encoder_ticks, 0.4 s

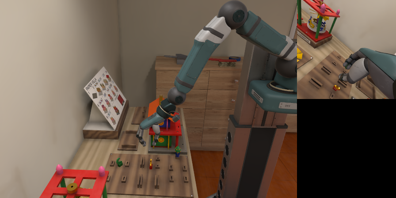R joints 80 50 104 -11 11, 180 -578 185, 11 1 -99, 2 -100 0, 26, tips 15 27 124, 21 67 125, 4 68 125. Torso joints 789. Base. Camera 945 -541 745, -91 -4 -42, -5 100 -1
2962,2617,3233,1918,2168,26,15,27,124,21,67,125,4,68,125,789,0,0,2048

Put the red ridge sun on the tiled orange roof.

3011,2712,3216,1839,2164,26,15,26,125,21,68,126,4,68,125,789,0,0,2048
